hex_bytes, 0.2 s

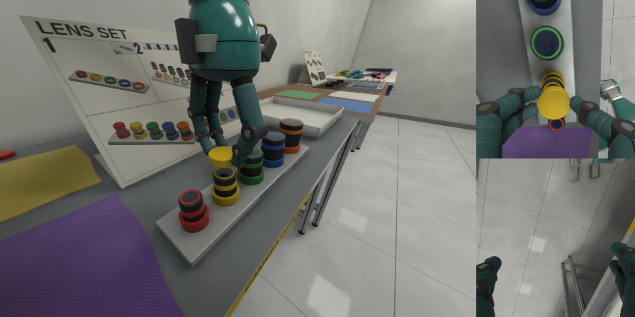R 382 -44 98, 0 100 1, -94 0 34, 126, tips 0 -75 146, 12 74 147, -12 74 147. L -17 106 194, 0 100 0, 66 0 -75, 34, tips 0 25 146, 12 -24 147, -12 -27 147. Base. Head 20 32. Camera 211, 0 53 85, 100 0 0

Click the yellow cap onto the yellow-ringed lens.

8008008008008008000008008008008008008008008008008047F9863800800800DA0800800800800800800800800800800800800800800
